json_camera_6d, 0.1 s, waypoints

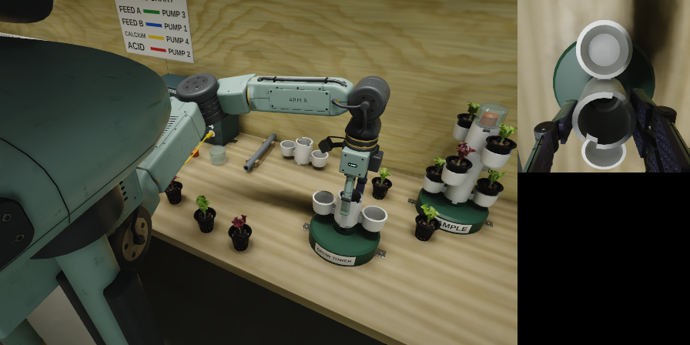R 210 63 739, 1 82 57, 49 -50 72, 56. Base. Camera 606, -1 -82 -57
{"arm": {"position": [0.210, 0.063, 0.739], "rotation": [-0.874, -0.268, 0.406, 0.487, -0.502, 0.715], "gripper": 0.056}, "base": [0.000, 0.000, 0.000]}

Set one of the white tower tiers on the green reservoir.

{"arm": {"position": [0.210, 0.066, 0.741], "rotation": [-0.881, -0.265, 0.393, 0.474, -0.504, 0.722], "gripper": 0.049}, "base": [-0.001, 0.000, 0.000]}
